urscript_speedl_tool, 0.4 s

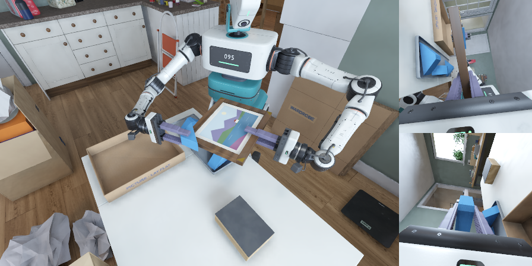R -63 525 511, 90 -2 -43, 1 100 -1, 44. L 167 522 531, -84 -1 54, 0 -100 0, 20. Base. Camera 675, -2 70 72, 100 3 0

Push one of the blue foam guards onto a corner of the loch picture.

speedl(in_tool([0.000, 0.000, 0.000, 0.00, -0.02, 0.00]), a=5) # right
rq_move(136) # right
speedl(in_tool([0.000, 0.000, 0.000, 0.00, 0.00, 0.00]), a=5) # left
rq_move(255) # left
set_base([0.000, 0.000, 0.000])
